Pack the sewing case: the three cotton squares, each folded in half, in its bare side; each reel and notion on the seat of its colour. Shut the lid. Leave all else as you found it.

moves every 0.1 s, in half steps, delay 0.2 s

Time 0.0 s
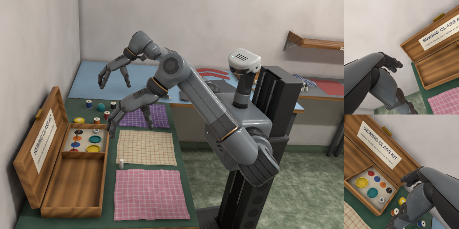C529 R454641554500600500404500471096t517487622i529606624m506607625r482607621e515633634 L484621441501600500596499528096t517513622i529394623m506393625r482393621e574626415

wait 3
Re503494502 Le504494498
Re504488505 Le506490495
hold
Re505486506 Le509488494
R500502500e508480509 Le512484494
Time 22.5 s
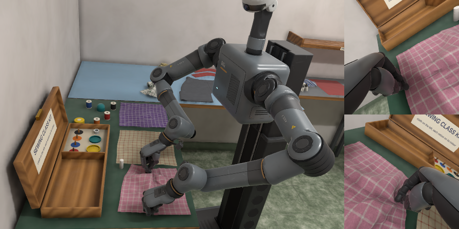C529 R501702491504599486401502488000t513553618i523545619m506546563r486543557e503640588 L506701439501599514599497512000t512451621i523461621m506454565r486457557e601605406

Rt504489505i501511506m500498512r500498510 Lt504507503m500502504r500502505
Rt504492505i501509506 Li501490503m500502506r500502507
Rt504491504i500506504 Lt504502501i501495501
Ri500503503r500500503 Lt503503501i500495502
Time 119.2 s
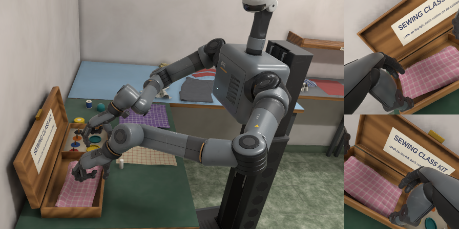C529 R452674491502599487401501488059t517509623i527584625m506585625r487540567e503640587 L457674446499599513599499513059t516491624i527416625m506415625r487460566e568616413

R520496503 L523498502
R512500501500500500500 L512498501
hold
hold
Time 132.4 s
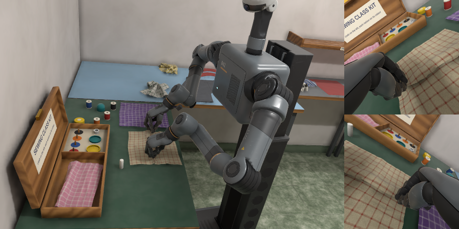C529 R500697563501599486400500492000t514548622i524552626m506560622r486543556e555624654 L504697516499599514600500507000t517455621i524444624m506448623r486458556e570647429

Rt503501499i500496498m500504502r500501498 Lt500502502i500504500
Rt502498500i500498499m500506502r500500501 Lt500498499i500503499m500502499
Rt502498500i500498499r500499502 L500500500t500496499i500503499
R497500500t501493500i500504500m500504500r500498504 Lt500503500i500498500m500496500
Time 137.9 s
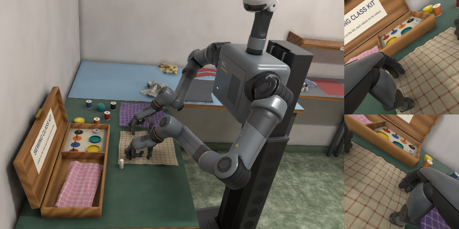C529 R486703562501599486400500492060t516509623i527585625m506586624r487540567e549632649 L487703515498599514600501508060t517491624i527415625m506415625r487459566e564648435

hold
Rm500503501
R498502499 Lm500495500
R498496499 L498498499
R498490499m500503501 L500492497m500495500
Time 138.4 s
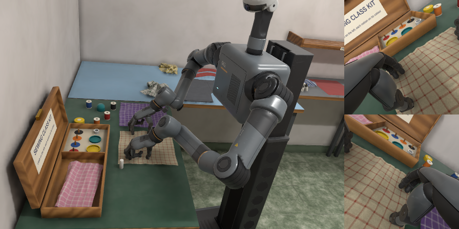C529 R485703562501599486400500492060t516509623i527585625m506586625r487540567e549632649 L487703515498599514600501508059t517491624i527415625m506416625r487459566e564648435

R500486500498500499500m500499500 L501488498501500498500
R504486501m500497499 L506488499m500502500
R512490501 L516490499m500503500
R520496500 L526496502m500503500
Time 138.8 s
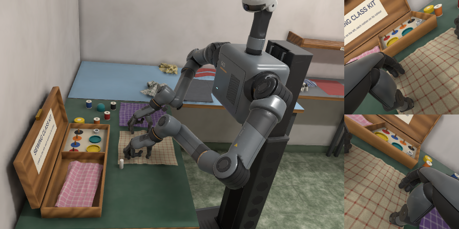C529 R485701562501599486400500492061t516509623i527585625m506588625r487540567e549630650 L487701514499599514600500508062t517491624i527415625m506411625r487459566e564648434

R530498503m500499500 L538500503m500502500
R535500504 L542500504
R533500502 L539500504e516500492
R529502502 L530502503
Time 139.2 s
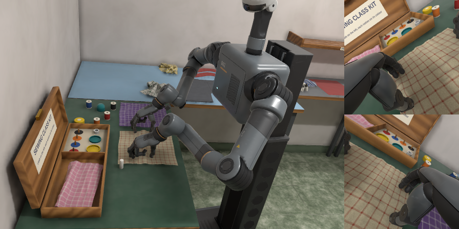C529 R490700562501599486400500492060t516509623i527585625m506585625r487540567e552629651 L493700515499599514600500508060t517491624i527415625m506414625r487459566e568649432

R519504502 L519504502
R512508501 L512508501
R507510500 L509510502
R506510499 L506510499
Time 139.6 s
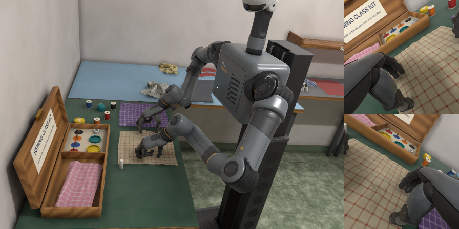C529 R495700563501599486400500492060t516509623i527585625m506585625r487540567e555629652 L499700515499599514600500508060t517491624i527415625m506415625r487459566e570649432

hold
R500502500
hold
hold
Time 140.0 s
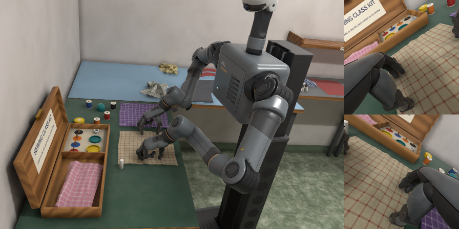C529 R496702563501599486400500492060t516509623i527585625m506585625r487540567e555630652 L500702515499599514600500508060t517491624i527415625m506415625r487459566e571649432

hold
R500502500 L502502501
L502504501
R500504500 L500504500
R500504500 L500504500
R500504500 L500506500
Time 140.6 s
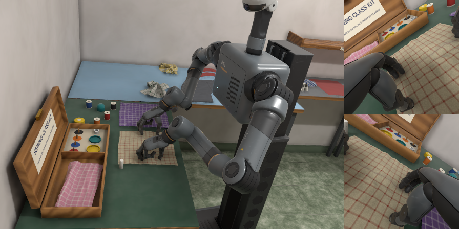C529 R496702563501599486400500492060t516509623i527585625m506585625r487540567e555630651 L500702515499599514600500508060t517491624i527415625m506415625r487459566e571649432

R500504500
hold
R500504500
hold
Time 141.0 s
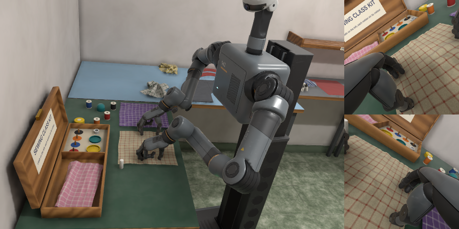C529 R496703563501599486400500492059t516509623i527585625m506585624r487540567e556630651 L500703515498599514600500508060t517491624i527415625m506415624r487459566e571650432

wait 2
Rt501501500i500499500
R503504500t501507500i500497500m500497500r500500499 Lt500494500i500503500m500503500
Rt501514499i499493500m500494499r500500497 L503504500t501487499i500506499m500506499r500500497
Rt501520498i499490500m500490499 Lt501480498i499510500m500510499
Rt501513499r500500497 Lt501485498i499508499m500510499r500500497
Rt499492501i500502500m500499501r500500502 Lt499507500i500499500m500501501r500500503
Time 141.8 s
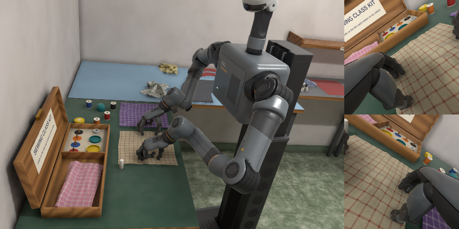C529 R496703563501599486400500492042t517521623i526578625m506581624r487540564e556631651 L500703515499599514600500508043t517480623i526421624m506419624r487459564e571650432

R503502502 Lt499513501
Rt499488501r500500503 Lm500496502r500500503
Rm500502501 Lm500496502
Rm500502501 L500504500m500496501
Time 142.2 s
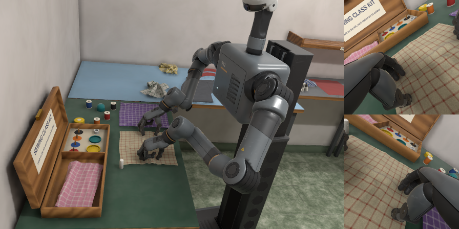C529 R496703563501599486400500492048t516515624i527580625m506580624r487540566e556630651 L501703515499599514600500508047t517485623i527421624m506422624r487460567e571650432

Rt500502500m500501501 Lt500498501i500501501m500499501
R500504500t501508500i500497500m500498500r500500499
Rt501513499i500494500m500495500r500500497 L500504500t500496500i500504500m500503500
R502504501t501518497i499491499m500492498 Lt500496499i500502499m500502500
Rt501517496i499490499m500489498r500500497 L502504501t501489498i500505499m500505499r500500498
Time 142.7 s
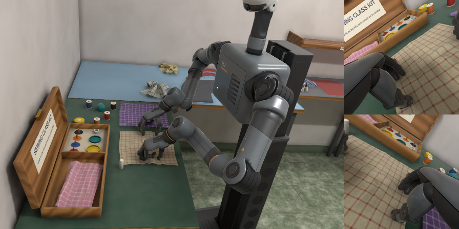C529 R496703563501599486400500492042t517520624i526578625m506579624r487540566e556630651 L501703515499599514600500508046t517485624i526422625m506422624r487460567e571650432

Rt499492501i500501500m500498501r500500502 Lt501483497i499507499m500509498r500500497
Rt499489503i500502501m500500502r500500503 Lt501486498r500500497
R503502500t499489503 L503502500t501488498i499508499m500509499r500500497
Rt500499500i500498500m500499501 L503502500t501490498i499508499m500508499r500500497
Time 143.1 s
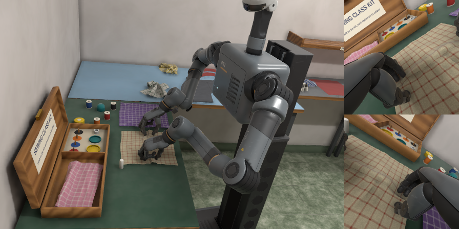C529 R497703563501599486400500492033t517524623i526573624m506572624r487540565e556630651 L501703516499599514600500508024t517469621i526429624m506429623r487459564e571650432

R503504500t501508499i500496500m500498500 Lr500500497
Rt501515497i499493499m500494499r500500497 L500504500t500498500m500503500r500500497
Rt501514497 L500504500t499503501i500501500m500501501r500500497
Rt500508498m500494499r500500497 Lt499506502i500500501m500500502
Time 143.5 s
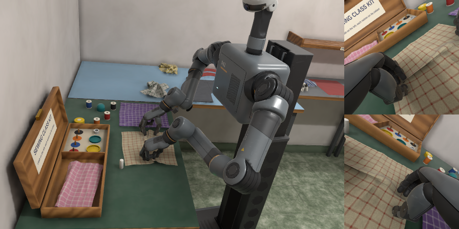C529 R497703563501599486400500492026t517528623i526570625m506572624r487540566e556630651 L501703516499599514600500508008t518461620i525436623m506436622r487459561e572650432

R502502501t500500501m500497500r500500497 L503504500t499506502i500499501m500499502r500499498
Lt499505502i500499501r500499499
R502502501t500495501i500501500r500500501 Lt500505501i500498500m500497501r500500502
R502504501t499493501i500502501m500500501r500500503 Lt500506502i500497501m500496502r500501505
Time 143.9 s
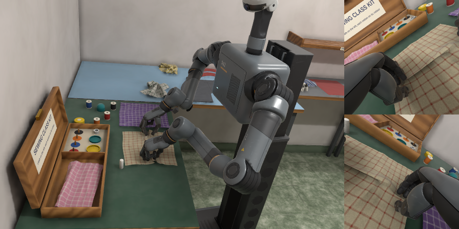C529 R497703563501599486400500492017t517534622i525566624m506568624r487540562e556630651 L501703516499599514600500508014t517467622i525436624m506437623r487459558e572650432

Rt499492501r500500505 Lt500507501i500496501m500495502r500501508
L503504500t499507501m500494502
R502504501m500500501 Lt499508501m500494502r500500504
Lt499507501m500494502
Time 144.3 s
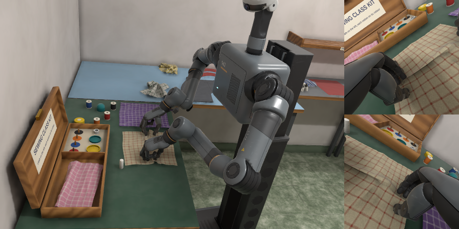C529 R497703563501599486400500492026t517526623i525568625m506569624r487540566e556630651 L501703516499599514600500508021t517471623i525432625m506435623r487460565e572650432

Rm500500501 Lm500493503
Rt500502500i500498500m500498501 L500504500t500501501i500502500m500496502
R502504501t501507499i500496499m500498499r500500499 Lt500493499i500505499m500500501r500500499
Rt501514497i499493498m500494498r500500497 L500504500t501485497i499508498m500504499r500500497
R502504501t502518495i499491498m500491497 Lt502482495i499509497m500506498
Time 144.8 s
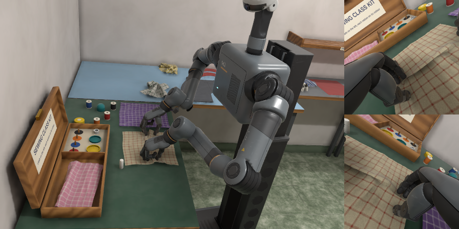C529 R497703563501599486400500492024t517527623i525567625m506569625r487540567e557630651 L502703516499599514600500508024t517474624i525433625m506434624r487460567e572650432

Rt501515495i499492498r500500497 Lt502485495i499507498m500507498r500500497
Rt501510497i499494499m500494499r500500497 Lt501490497i500505499m500506499r500500497
R503500500t500504499i500496499m500496499r500500497 Lt500495499r500500497
R501502498t500501501i500497500m500498500r500500497 L502502501t500497499r500500497
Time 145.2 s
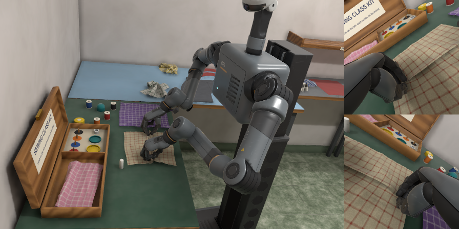C529 R498703563501599486400500492000t518544619i525558623m506560622r487541563e557630652 L502703516499599514600500508001t518457620i525440623m506441622r487460563e572650432

Rt500498502i500498500m500500501r500500497 Lt500500501i500503500m500501501r500500497
R499502502t500496502i500499500 Lt499503501i500502500m500499501
R499504502t500495502m500502502r500501498 Lt499505502i500501501r500499498
Rt499495502i500500501 L502504501
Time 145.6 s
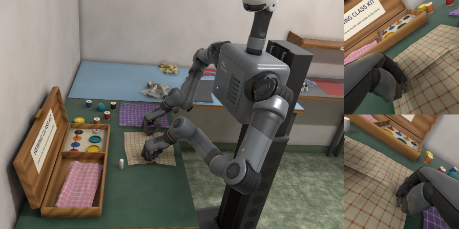C529 R498704563501599486400500492000t518542621i524558623m506558622r487541559e557630651 L502703516499599514600500508001t518459621i525441623m506442622r487460559e572650432

Rt499496501i500501501m500503502r500501500 Lt500504502i500500501m500498502r500499500
Rt499496501r500500502 L500504500i500499500r500500502
R500504500m500503502r500500503 Lt500502501r500500503
Rr500499503 Lr500500503
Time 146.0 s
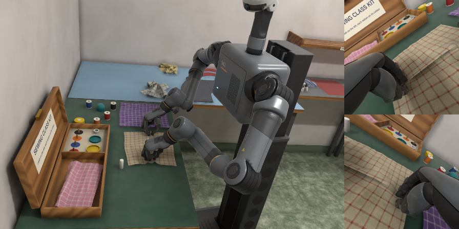C529 R498704563501599486400500492002t517539622i524558624m506557622r487542559e557630651 L502703516499599514600500508005t517463623i525441624m506441623r487459559e572650432

Rt500497501r500499503 Lr500500503
Rr500499503 Lr500501503
Rt500497501
Rm500504502
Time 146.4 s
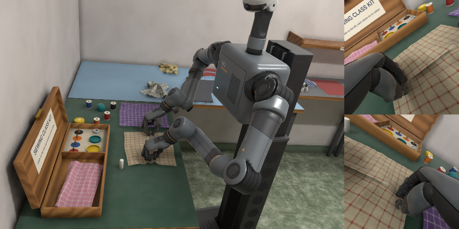C529 R498703563501599486400500492003t517538622i524558624m506557622r487540563e557631651 L502703516499599514600500508006t517463623i525440624m506442623r487459563e572650432

Rr500500501 Lt500502500r500500501
Rt500499501m500503502r500500501 Lt500499500i500501500m500499501r500500501
Rt500505499i500497499m500500501r500501500 Lt500493498i500504499m500502500r500499500
Rt501512496i499493498m500497499r500500497 Lt501486495i499508498m500505498r500500498
R500504500t502515494i499492497m500495498 Lt502485494i499508497m500507498r500500497
Rr500500497 Lr500500497
Ri499493498r500500497 Lt502488495i499508497r500500497
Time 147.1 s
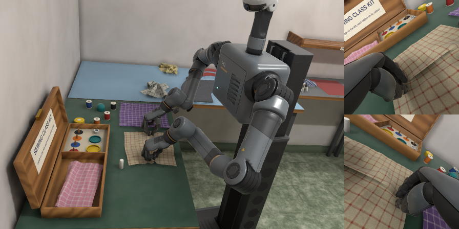C529 R497704563501599486400500492000t517542621i524556624m506556622r487541563e557631651 L502703516499599514600500508000t517459622i524442624m506443622r487459563e572650432

R502502501m500496499 Lr500500497
Rr500501497
Rt502512495i499492497m500496499 Lr500499498
Rr500501498 Lr500499498
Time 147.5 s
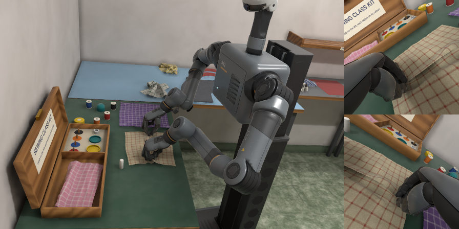C529 R498704563501599486400500492000t517543621i524556624m506554622r487541559e557630651 L502703516499599514600500508000t517458621i524442624m506444623r487459559e572650432

Rr500501499
Rr500501499 Lr500499499
hold
L502502501r500499499
R500496500 L500498500
R500490500 L500492500
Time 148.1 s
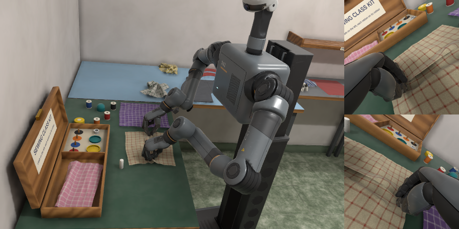C529 R498704563501599486400500492000t517543621i524556624m506554622r486543557e557630651 L502703516499599514600500508000t517458621i525442624m506444623r486458557e572650432

R498486499 L500486500t502488496
R498482499 L498482499t501492498i500506499m500503499
R498478499 L497478498t500500501i500500501m500501500
R497476500 L497476498i500501500
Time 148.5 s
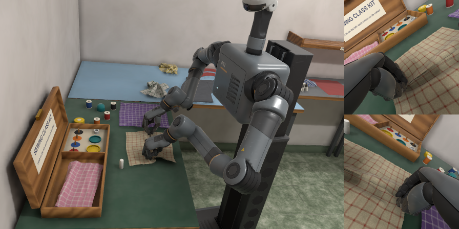C529 R497701563502599486400500492000t517543621i524556624m506554622r486543557e556629652 L502700516499599514600500508000t518455621i524445623m506444623r486457556e572649431

R497476500 L497476500i500502500
R498476499 L497476500t500498499m500502499
R498478499 L498478499
R498484499 L498484499i500503499
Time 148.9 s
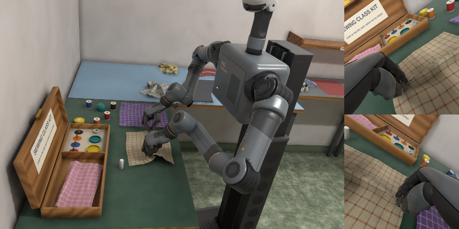C529 R497696563501599486400500492000t517543621i524556624m506554622r486543557e555626653 L501695516499599514600500508000t518456622i524445624m506445623r486457556e571648431

R500492500 L498492499
hold
R500500500
hold
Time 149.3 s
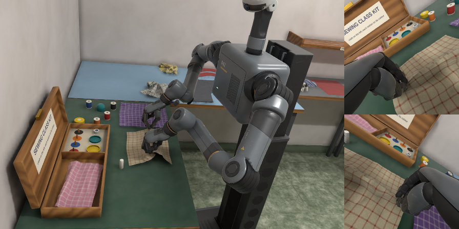C529 R497693563501599486400500492000t517543621i524556624m506554622r486543557e555625653 L501693515499599514600500508000t518456621i524445624m506445623r486457556e570648431

hold
R498494499 L498496499
R498490489500498500500e506520495 L497490498
R499484472499496502500e556588469 L496488495
R496482475e615640433 L496486495
R496484505503502500500e647640400 L496484495498500499500
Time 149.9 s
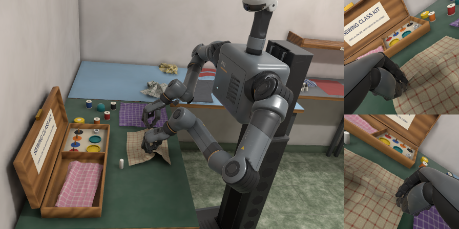C529 R496692561501599486400500491000t517543621i524556624m506554622r486543557e559633651 L500692515499599514600500508000t518456621i524445624m506445623r486457556e570647430

R495484516506504499500e637620370 L495478494
R495480504e607604343 L492474491
R492474491503502500500e573582335 L490472487499500502500
R491472486e540556353 L488472486
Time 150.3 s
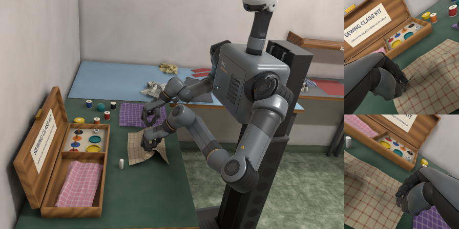C529 R495688561501599486400500492000t517543621i524556624m506554622r486543557e587660624 L499688514500599513600499508000t518456621i524445624m506445623r486457556e568645429

R490470483503500500500e511534386 L488470483497498500500
R490470483e493522420 L490470483
R487466480502498501500e477518448 L490468483
R488466476 L488468479
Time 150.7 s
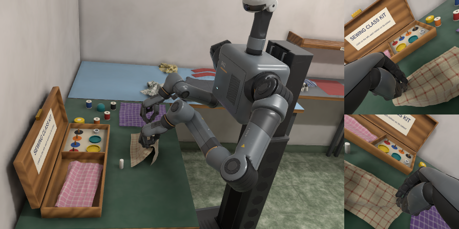C529 R493682558502599488400501492000t517543621i524556624m506554622r486543557e591668599 L497681510499599512600500509000t518456621i524445624m506445623r486457556e567642427

R488466473502500501500e452514494 L489466474498498499500
R488466473503500500500e440512513 L490466473e496474482
R486468475e434510518 L490468473
R486470475500498500500e436506519 L488470476
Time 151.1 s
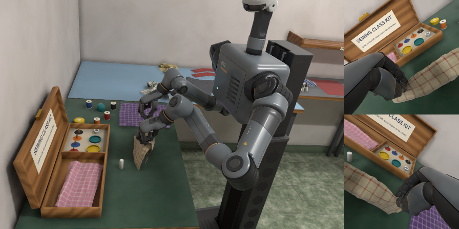C529 R491674553501599489400500492000t517543621i524556624m506554622r486543557e581671596 L495674505499599511600499509000t518456621i524445624m506445623r486457556e567638424

R488472473e435504516 L489472474497498500500
R486472472502498501500e440504500 L489472472
R484472471e446504482 L487472470
R484472468e445500484 L486472469
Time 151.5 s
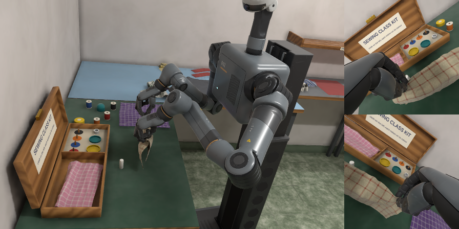C529 R488668547501599490400500491000t517543621i524556624m506554622r486543557e568673599 L493668500499600510599500510000t518456621i524445624m506445623r486457556e567633421

R484474468e444498485 L486474469498498499500
R484474471e444494488 L487474470
R488476473500498500500e452494487 L489476474
R490482477 L490480477
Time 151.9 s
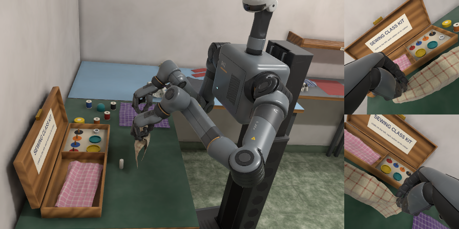C529 R485662540501600491400500490000t517543621i524556624m506554622r486543557e556672595 L490662493500600509599499511000t518456621i524445624m506445623r486457556e568629418

R492486481 L493486482
R494490488 L495490486499498502500
R496494495
hold
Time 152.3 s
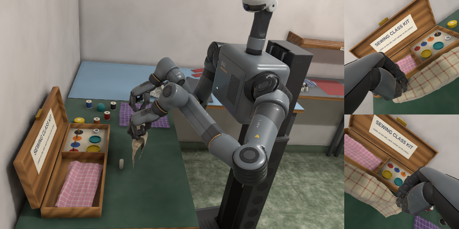C529 R482658536501600491401500489000t517543621i524556624m506554622r486543557e550672592 L488658489499600509599500511000t518456621i524445624m506445623r486457556e569626416

hold
hold
hold
hold
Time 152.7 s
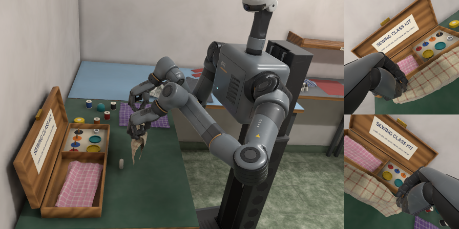C529 R482658535501600491401500489000t517543621i524556624m506554622r486543557e549671591 L487658488499600509599500512000t518456621i524445624m506445623r486457556e569626416

hold
hold
R498500493503500500500 L498498493
R496500485 L495498484
R490498473e472492497 L492500471
